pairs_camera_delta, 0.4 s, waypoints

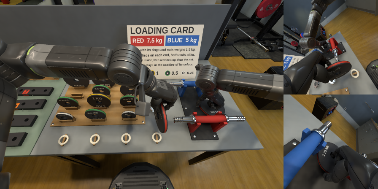R 324 56 592, -11 64 76, 99 5 10, 38, tips 15 11 124, 15 84 126, 7 43 74, -10 40 66, -21 39 60. L 70 53 412, 0 62 79, -98 15 -12, 1, tips 15 -36 124, 16 -58 125, 7 -46 63, -10 -43 56, -22 -42 51. Base. Head -2 47. Camera 1323, 0 -62 -79

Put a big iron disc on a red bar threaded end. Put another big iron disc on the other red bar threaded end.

R: position x=+0 y=+0 z=+0 grip=-7 thumb thumb_x=+0 thumb_y=+5 thumb_z=+0 index index_x=+0 index_y=-6 index_z=+0 middle middle_x=+0 middle_y=+0 middle_z=-1 ring ring_x=+0 ring_y=+0 ring_z=-1 little little_x=+0 little_y=+0 little_z=-1 | L: position x=+0 y=-2 z=-3 rotation rx=+0.0 ry=+0.1 rz=-0.1 grip=-1 thumb thumb_x=+4 thumb_y=-29 thumb_z=-13 index index_x=+6 index_y=+28 index_z=-14 middle middle_x=+0 middle_y=+1 middle_z=+0 ring ring_x=+0 ring_y=+1 ring_z=+0 little little_x=+1 little_y=+0 little_z=+0 | base forward=+0 left=+0 turn_left=+0.0
